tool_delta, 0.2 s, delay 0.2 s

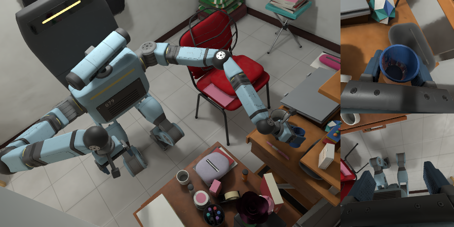R -366 772 369, 0 100 0, -79 0 -61, 94. L 373 1067 551, 86 50 -9, 6 -27 -96, 54. Camera 1191, -17 80 57, 98 21 0

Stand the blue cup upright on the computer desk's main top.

R500500500 L457488527505511531490
